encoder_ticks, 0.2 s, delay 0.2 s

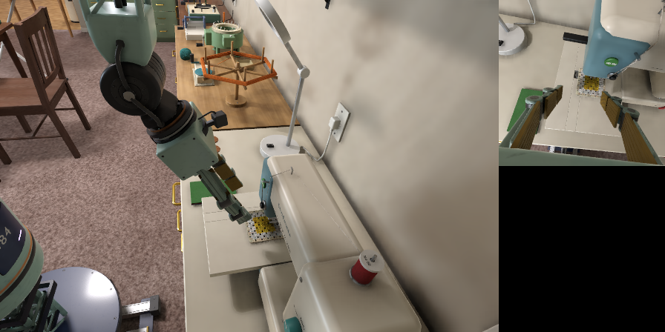R joints 2 36 144 3 -30 -5, 665 -33 148, 50 -4 -86, 0 -100 5, 94. Torso joints 145. Camera 570 -442 632, 20 71 -67, 97 -21 7
2073,2460,3684,2080,1704,1985,94,145

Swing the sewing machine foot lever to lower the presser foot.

1957,2396,3665,2367,1768,1788,27,145
